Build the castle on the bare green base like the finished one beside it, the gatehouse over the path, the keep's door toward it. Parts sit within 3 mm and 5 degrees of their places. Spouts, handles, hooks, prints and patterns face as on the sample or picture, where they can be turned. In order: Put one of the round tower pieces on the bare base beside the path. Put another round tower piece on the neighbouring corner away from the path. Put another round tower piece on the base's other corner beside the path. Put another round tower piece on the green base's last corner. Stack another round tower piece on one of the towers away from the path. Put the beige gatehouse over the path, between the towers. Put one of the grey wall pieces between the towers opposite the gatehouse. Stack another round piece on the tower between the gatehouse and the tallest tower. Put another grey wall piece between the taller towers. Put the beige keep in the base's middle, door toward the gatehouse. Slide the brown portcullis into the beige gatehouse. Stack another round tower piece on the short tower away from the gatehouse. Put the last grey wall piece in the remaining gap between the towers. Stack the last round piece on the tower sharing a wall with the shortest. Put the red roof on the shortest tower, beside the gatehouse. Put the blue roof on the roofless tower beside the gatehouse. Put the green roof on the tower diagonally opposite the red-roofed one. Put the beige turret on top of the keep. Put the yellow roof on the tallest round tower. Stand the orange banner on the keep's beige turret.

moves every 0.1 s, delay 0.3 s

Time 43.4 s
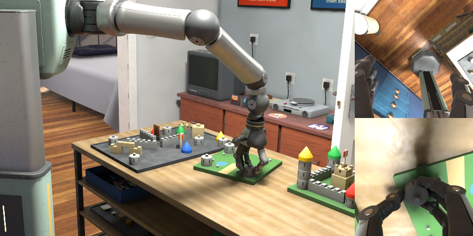C515 R563641612496600506432493573036t500476644i523516645m500530647r477515645e517522576 L330546735500600500599500489126t500576645i523426647m500426647r477426647e280462681

R498493499t500495500i500507500m500504500r500506500
R498487501t500490501i500516501m500508500r500516501
R497481506500499500500t500487501i500518501r500517501
R496479513501498499500t500492501i500512501m500504500r500512501
R493481526501497498500t500496500i500505500m500500499
R491485538501496497500m500498499
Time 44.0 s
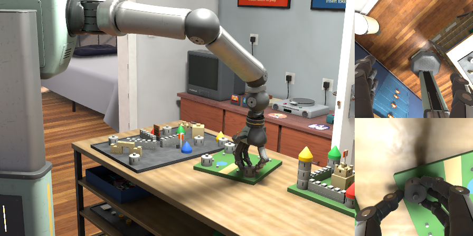C515 R563638613496600506432493573044t500472644i523523645m500534647r477522646e517520574 L330545735500600500599500489126t500576645i523426647m500426647r477426647e280462681

R490490547502495497500e508503515
R489494550502494497500m500498500e508505519
R489496551502494497500m500498500e508503523
R489498551503494497500e510501527
R488499551503494497500e510502530
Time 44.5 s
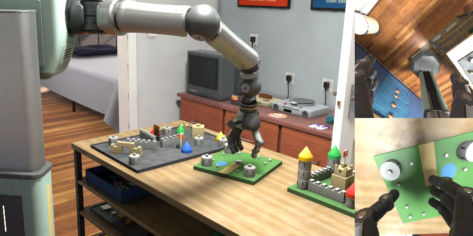C515 R560630629500600508427494568054t500464645i523534646m500536646r477534647e518519576 L330546735500600500599500489126t500576645i523426647m500426647r477426647e280462681

R488499549502494497500e508504530
R489497550503495496500e508501532
R489498550503495497500
R489498549503494497500
R489499548503494497500
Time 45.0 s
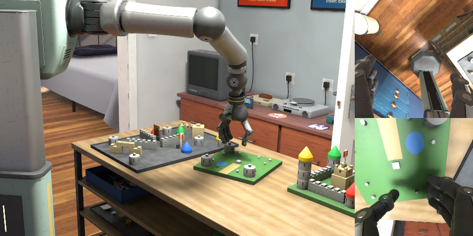C515 R556629655504599512420496560053t500464645i523534646m500535647r477534647e523520591 L330546735500600500599500489126t500576645i523426647m500426647r477426647e280462681

R489500545503495497500
R491502539503496498500
R493505530502496498500
R494508522502497498500
R496508512
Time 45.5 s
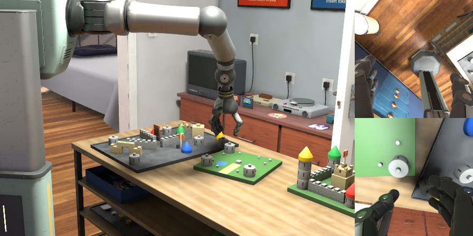C515 R550629685509598517414499550053t500464645i523534646m500535647r477534647e526520610 L330546735500600500599500489126t500576645i523426647m500426647r477426647e279462681

R498506504
hold
hold
hold
hold
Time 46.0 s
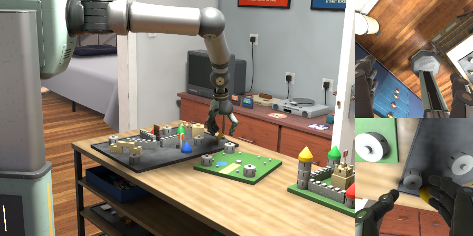C515 R549633695510597520412499547053t500464645i523534646m500535647r477534647e526521620 L330546735500600500599500489126t500576645i523426647m500426647r477426647e279462681

R500505499
R500511498
R499516498
R498518499t500502500i500499500m500498500r500498500
R499514499t500505500i500495500m500495500r500495500e498501512
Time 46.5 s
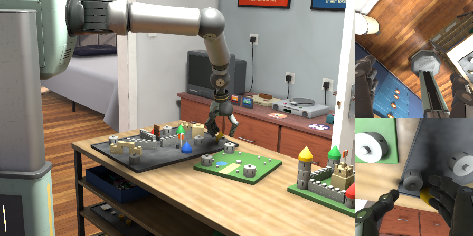C515 R549634695510597520412499547053t500464645i523534646m500535647r477534647e526522620 L330545735500600500599500489126t500576645i523426647m500426647r477426647e279462681

R499508499t500509500i500492500m500492500r500491500e499500511
Rt500511500i500489500m500489500r500489500e499500505
R499500498t500512500i500489500m500488500r500488500
Rt500512500i500489500m500488500r500488500
Rt500499500i500489501m500500499r500489500
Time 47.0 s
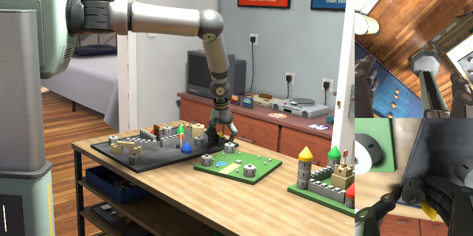C515 R549643695510597520412499547042t500469645i523529646m500529647r477528647e525523625 L330546735500600500599500489126t500576645i523426647m500426647r477426647e279462681

Ri500494500r500495500
Ri500495500r500499500
Rt500508498i500498499m500496499r500498499
Rt500519494i500494497m500491498r500493497
Rt500523493i500492497m500488498r500490497
